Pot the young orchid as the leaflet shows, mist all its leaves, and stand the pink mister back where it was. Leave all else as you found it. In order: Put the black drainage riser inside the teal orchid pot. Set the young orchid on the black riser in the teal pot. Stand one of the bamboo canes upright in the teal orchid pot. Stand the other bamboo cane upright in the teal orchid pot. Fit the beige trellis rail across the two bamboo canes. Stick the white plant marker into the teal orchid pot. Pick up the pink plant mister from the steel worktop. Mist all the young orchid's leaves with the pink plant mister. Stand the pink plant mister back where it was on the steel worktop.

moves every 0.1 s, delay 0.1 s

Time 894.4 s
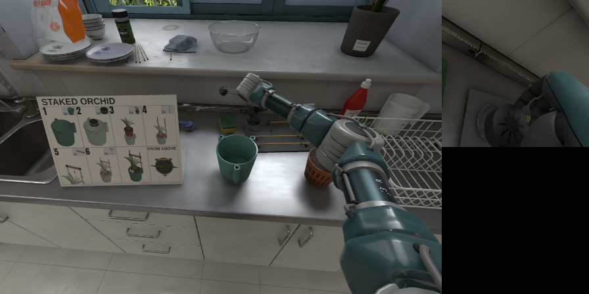C547 R533621407515599499532496595034t515513624i515578625m507545563r490542556l478542551e568573316 E485546

R483465462496487497500
R485466459496486498500
R485468457497486499500
R484471455497485500500
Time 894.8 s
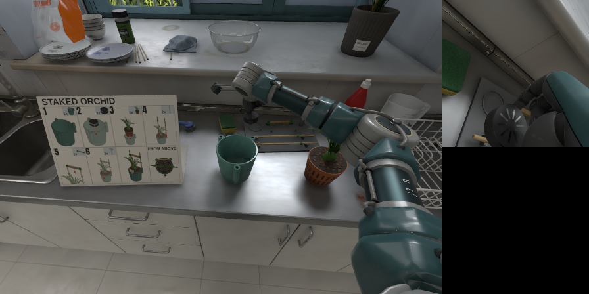C547 R527607391519598499513498599034t515513624i515578625m507545563r489543556l478542551e578567313 E485546

R483476453497485501500
R482481452496485502500
R480488451496485503500e516495490
R480493452497486503500e515497490
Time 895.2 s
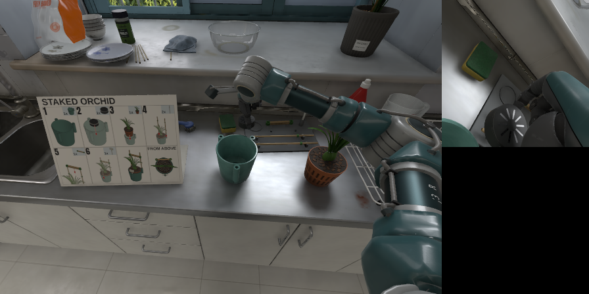C547 R520599374517599499493502600034t515513624i515578625m507545563r489543556l478542551e584565310 E485546

R483498456497488504500e514499490
R487501463497490504500
R491503473497493502500
R494503482498496501500
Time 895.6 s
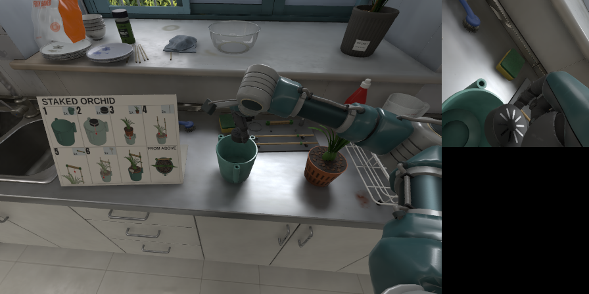C547 R514599356513599499476504597034t515513624i515578625m507545563r489543556l478542551e591565305 E485546

R496502490
hold
hold
hold
hold
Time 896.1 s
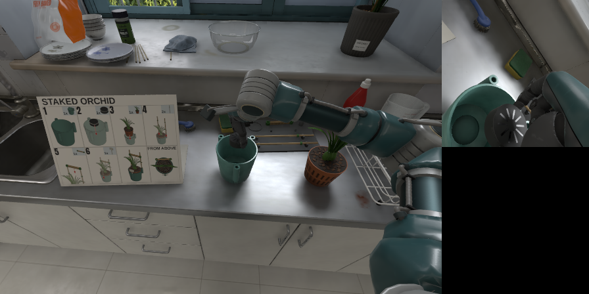C547 R513599354512599498475505597034t515513624i515578625m507545563r489543556l478542551e591565305 E485546

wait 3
R499503500
R498508500
R498516500
R498522501
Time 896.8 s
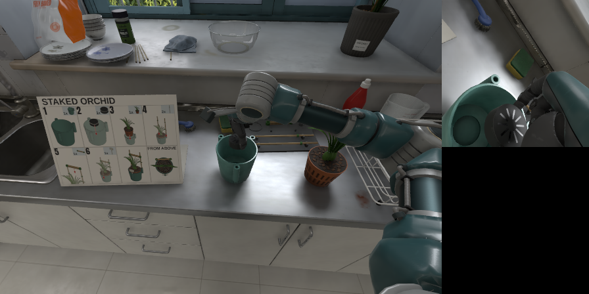C547 R512602354512599498475505597034t515513624i515578625m507545563r489543556l478542551e591566305 E485546

R498527501
R498529500
R498531499500500501500
R499533498
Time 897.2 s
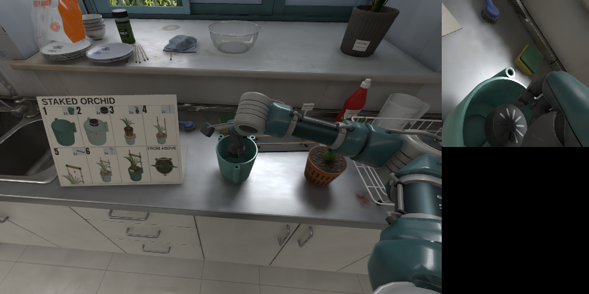C547 R512614355512599497475506597034t515513624i515578625m507545563r489543556l478542551e591570304 E485546

R500532499
R499530499
R499525499e500506498
R499519499
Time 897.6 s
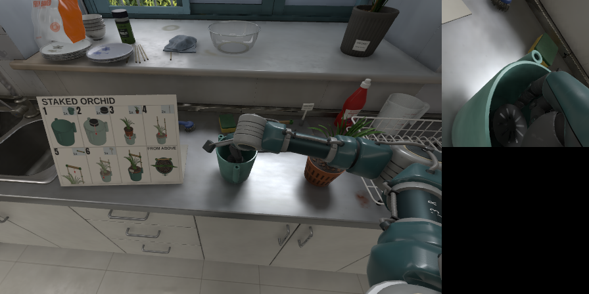C547 R512628355511599497475506597034t515513624i515578625m507545563r489543556l478542551e591576303 E485546

R500513499
R499511498
R499507498
R499504499
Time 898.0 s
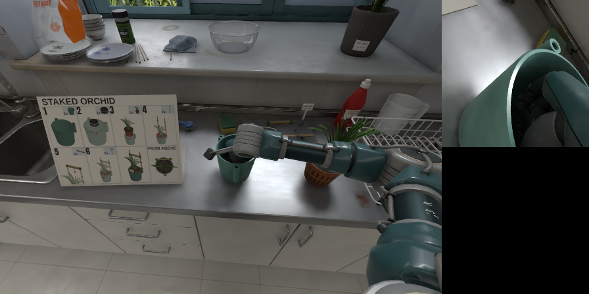C547 R512634355511599497475505597034t515513624i515578625m507545563r489543556l478542551e590578302 E485546

hold
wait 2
Rt500505500i501496500
Rt500501500i500499500
Rt500499500i500501500
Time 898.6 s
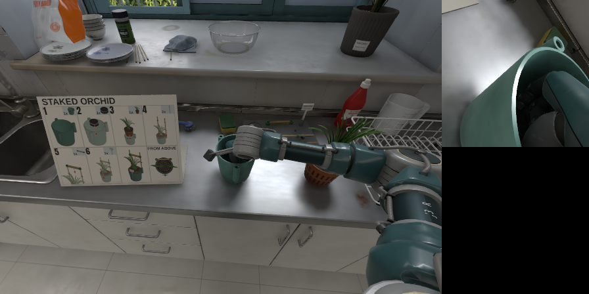C547 R512634355511599497475505597034t515512624i515579625m507545563r489543556l478542551e590578302 E485546

Rt500498500i500502500
Rt500498500i500502500
Rt500497500i500503500
Ri500502500
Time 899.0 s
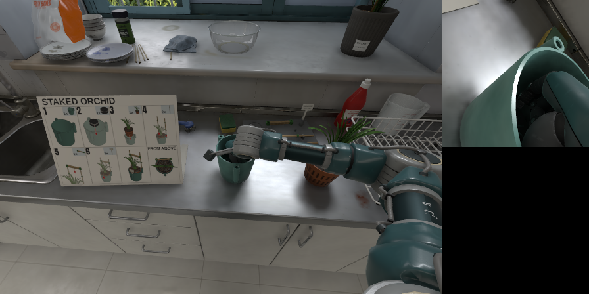C547 R512634355511599497475505597037t515510624i515581625m507545563r489543556l478542551e590578302 E485546

Rt500499500i500502500m500499504r500498504l500499503
R500499499t500501500m500498507r500499504
R500496499m500498507r500498507l501498506
R499491499m500500506r500500504l501500503
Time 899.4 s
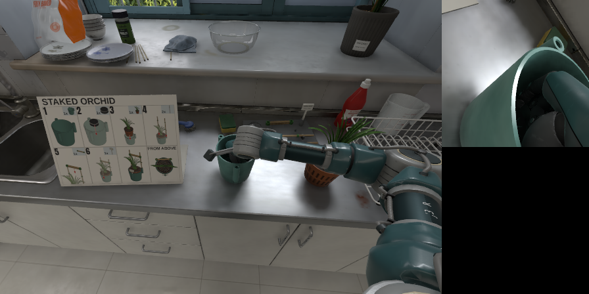C547 R512634355511599497475505597040t515509624i515583625m507544566r490542559l478541553e590578302 E485546

R499484498m500500505r500500503l500500503
R499476499r500500502l500500502
R499467499r500500502
R499460499
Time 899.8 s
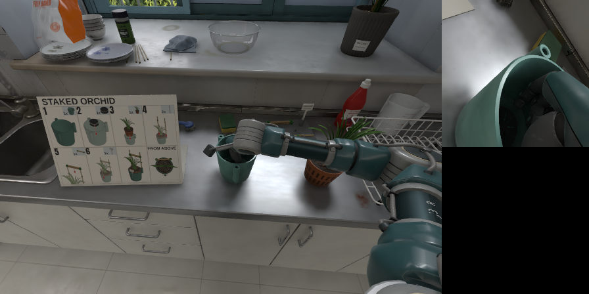C547 R512628355511599498475505597038t515510624i515583625m507543574r490541563l478540557e591576302 E485546

R499454499r500500501l501500501
R500454499r500499501e501481504
R500459499e500482504
R499468499r500499501l500499501
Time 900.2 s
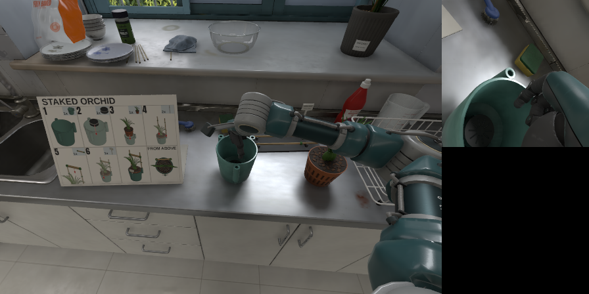C547 R512608355511599498475505597038t515510624i515583625m507543574r490541565l479540559e591567305 E485546

R499478499
R499487499
hold
hold
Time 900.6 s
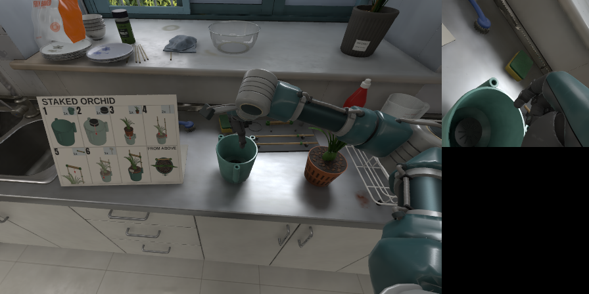C547 R512600355511599497475505597038t515510624i515583625m507543574r490540566l478539560e590565306 E485546

hold
R498495498502498499500
R497489498503496498500
R495480497505493497500
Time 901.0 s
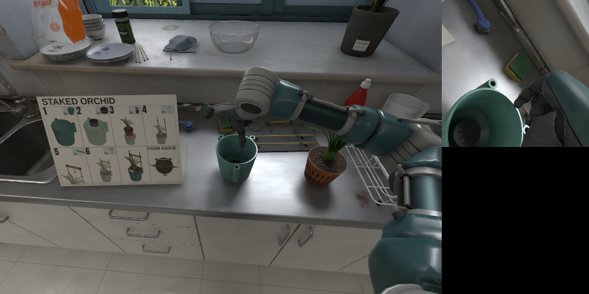C547 R512598355512599499473504596038t515510624i515583625m507543574r490540566l478539560e590565306 E485546

R494474497507490496500
R493466496509488495500
R493462496510486494500
R492460496511485494500
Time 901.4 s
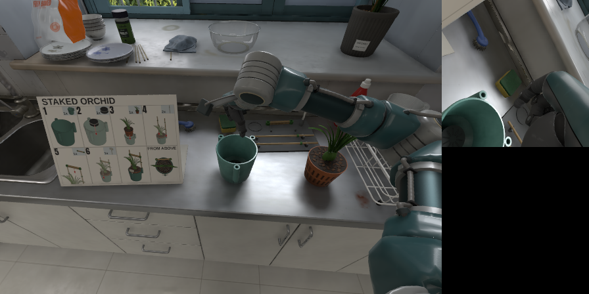C547 R510586354518598512459496591038t515510624i515583625m507543574r490540566l478539560e589561307 E485546

R492460496511485494500e500482501
R493460496511485494500
R493461495510485494500
R493465495509487495500
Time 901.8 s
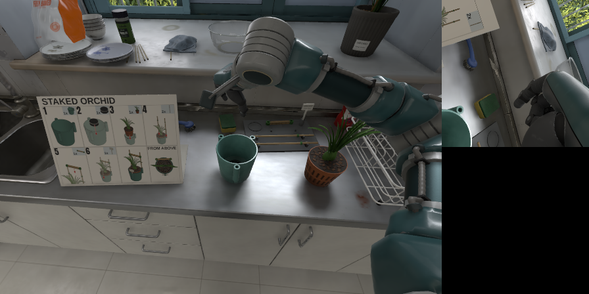C547 R507568354521592532439487578038t515510624i515583625m507543574r490540566l478539560e589554307 E485546

R494470497508489496500
R496479498506492497500
R497486498504495498500
R498493498502497499500
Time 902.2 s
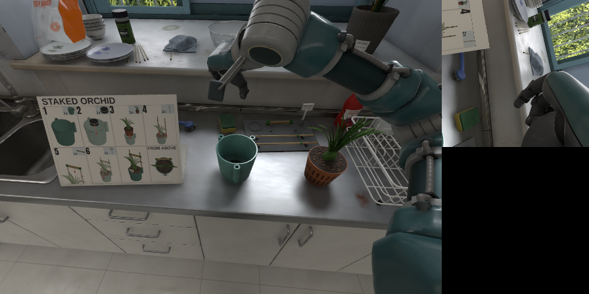C547 R505557354521587546427483566038t515510624i515583625m507543574r490540566l478539560e588550308 E485546

hold
hold
hold
hold
B498497497
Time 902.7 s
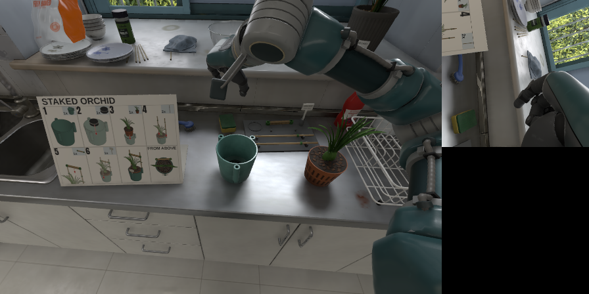C547 R505556354520586546426483565038t515510624i515583625m507543574r490540566l478539560e588550308 E485546

B492490488
B484480475
B476470462
B470462452
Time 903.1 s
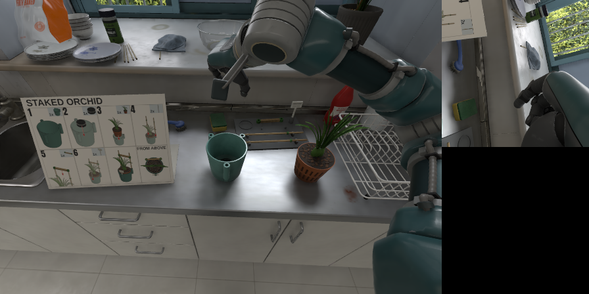C547 R506556353521586546426483565038t515510624i515583625m507543574r490540566l478539560e587549308 E485546

B466458445
R499499499 B463456443
B464457444
B467459448
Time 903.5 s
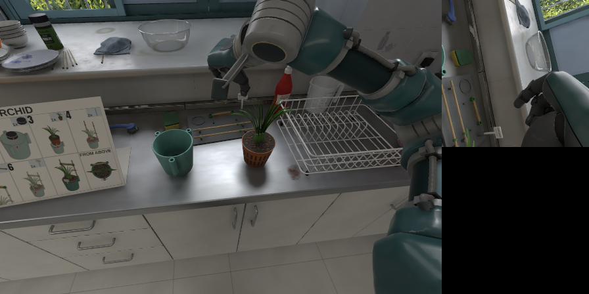C547 R505556353520586546426483565038t515510624i515583625m507543574r490540566l478539560e584549310 E485546

B472465454
B477472464
B485482477
B494493490
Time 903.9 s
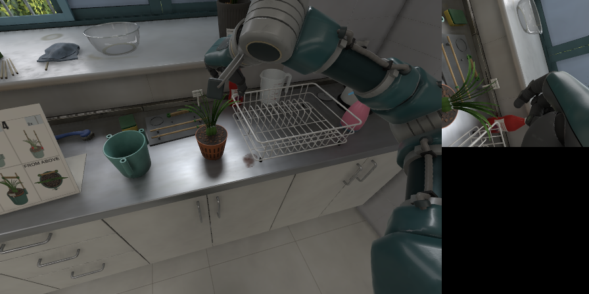C546 R503556354520586546426483565038t515510624i515583625m507543574r490540566l478539560e584549310 E485546

hold
hold
hold
hold
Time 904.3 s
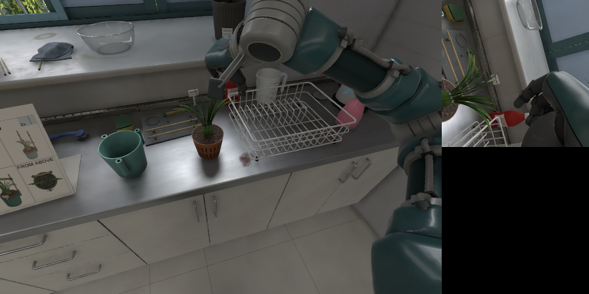C547 R505556354521586546426483565038t515510624i515583625m507543574r490540566l478539560e588549308 E485546

hold
hold
hold
hold
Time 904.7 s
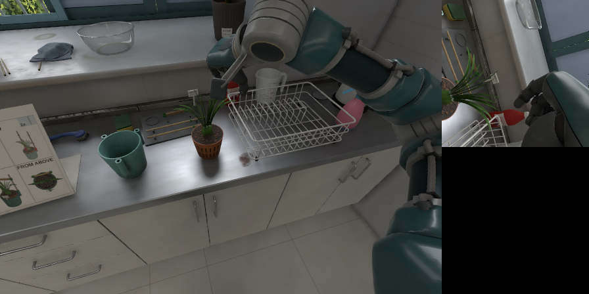C547 R505556354520586546426483565038t515510624i515583625m507543574r490540566l478539560e588550308 E485546

R498503499501498499500t500497500i500504500
R497507499503496499500
R495514500505494498500t500497500
R494519501506491497500
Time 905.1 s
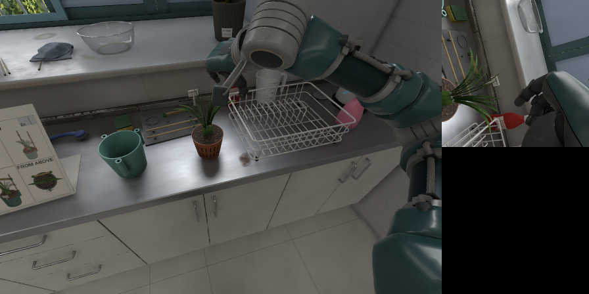C547 R504559354519584550422482560043t515507624i515587625m507543574r490540566l478539560e589552307 E485546

R493524503508488495500
R493527504510487495500
R494528504510486495500
R495527503510486495500
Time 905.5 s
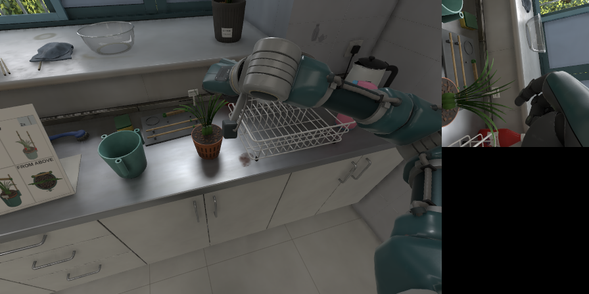C547 R501569356516577562413481545043t515507624i515587625m507543574r490540566l478539560e592556305 E485546

R495526503510486494500
R494525502510485494500
R494525501510485495500
R494525499511486495500
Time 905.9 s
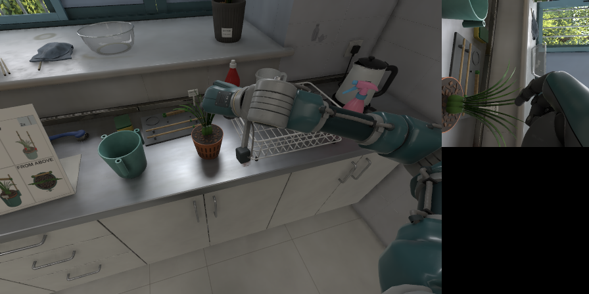C547 R499581359506564577403485520043t515507624i515587625m507543574r490540566l478539560e598563299 E485546

R494526496511486495500
R493526494510486494500
R493528491510486494500
R493529489510486495500
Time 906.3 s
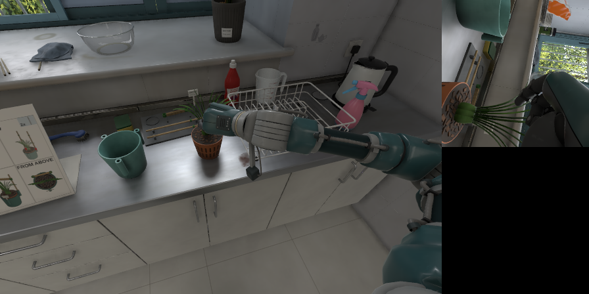C547 R496590358495553585400491500043t515507624i515587625m507543574r490540566l478539560e600567296 E485546

R494528488509488496500e507506491
R495525489508490496500e505506493
R496518491506492497500
R497512493503495498500
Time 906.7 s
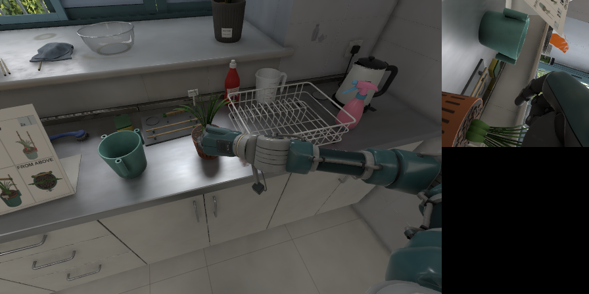C547 R493602353484542589402499483043t515507624i515587625m507543574r490540566l478539560e602571293 E485546

R499506496501498499500
R499502498
hold
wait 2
R498501503
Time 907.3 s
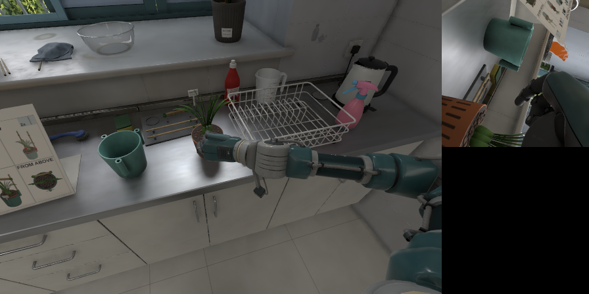C547 R493604352481541589402500480043t515507624i515587625m507543574r490540566l478539560e603572292 E485546

R496504509
R494507518
R492510524501501500500
R491513529
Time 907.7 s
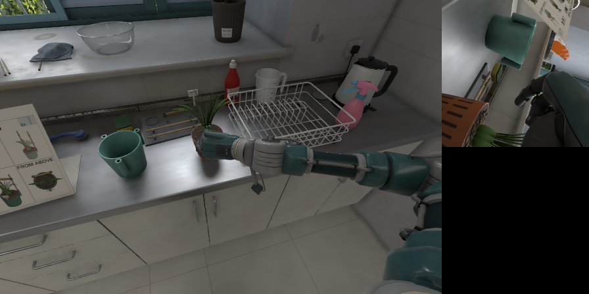C547 R492606357482541589402500480043t515507624i515587625m507543574r490540566l478539560e600573294 E485546

R491514532500501500500
R492513530
R494511525
R495509519
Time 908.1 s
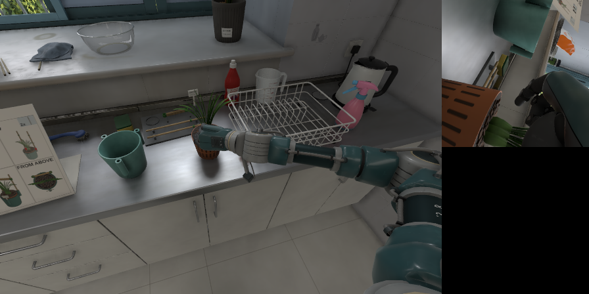C547 R488612370483541590402500481043t515507624i515587625m507543574r490540566l478539560e594576300 E485546

R496506514
R498504509
R499502505
R499500501
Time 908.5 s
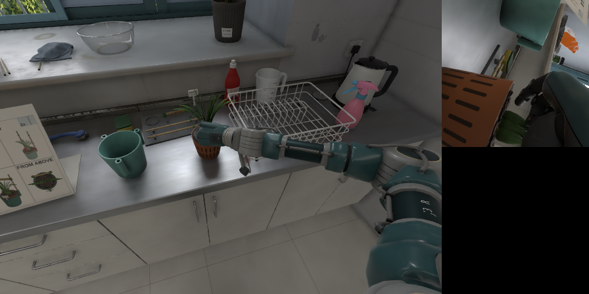C547 R487615378483541590402500481043t515507624i515587625m507543574r490540566l478539560e590577303 E485546

hold
hold
Rt500503500i500496500
Rt500506500i500494500
Ri500494500
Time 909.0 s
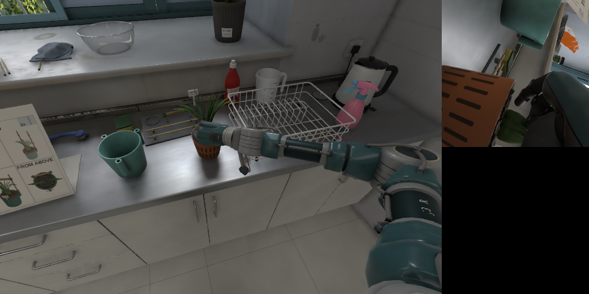C547 R487615378483541590402500481041t515508624i515585625m507543574r490540566l478539560e590577303 E485546

Rt500505500i500495500
Rt500503500i500495500
Rt500503500i500495500
Rt500503500i500495500
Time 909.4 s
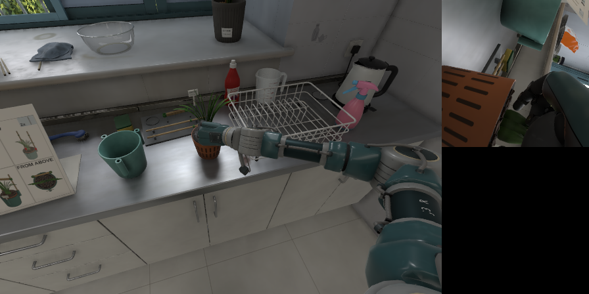C547 R487615378483541590402500481032t515514624i515578625m507543574r490540566l478539560e590577303 E485546

Rt500504500i500496500
Rt500504500i500495500
Rt501504500i500496500
Rt500504500i500496500
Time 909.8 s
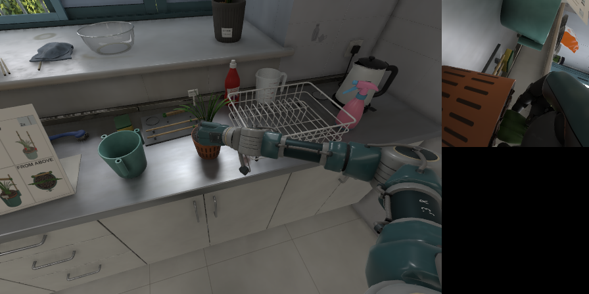C547 R487615378483541590402500481025t515518624i515573625m507543574r490540566l478539560e590577303 E485546

Rt500504500i500501500
Rt500501500
Rt501509499i501489498m500500499r500500499l501500499
Rt501520495i502478494m500500497r500500497l501500497
Rt502528492i504471491
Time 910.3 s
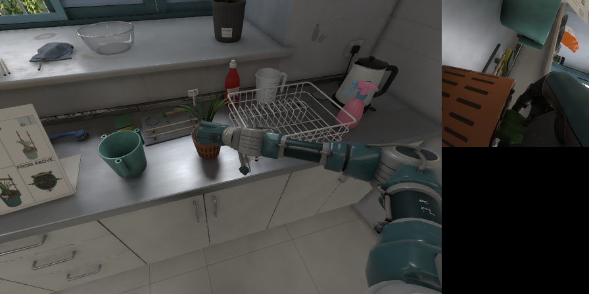C547 R487615378483541590402500481021t515521624i515572625m507543573r490540566l479539559e590577303 E485546

Rm500500497r500500497l501500497
Rt502528491i504473491m500500497r500500497l501501497
Ri503473491m500500497
Rm500500497r500500497l500500498
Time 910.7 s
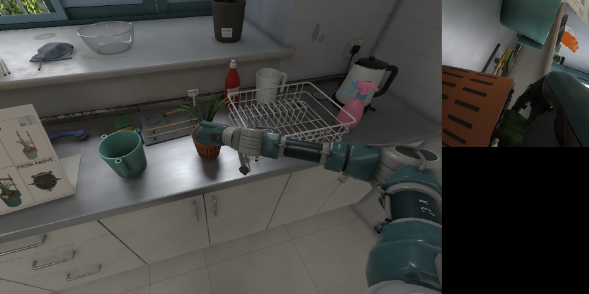C547 R487615378483541590402500481019t515522624i515570625m507543569r490540561l479540555e590577303 E485546

Rm500500497r500501497l500500498
hold
R499497499m500500497r500501498l500501498
R499494499
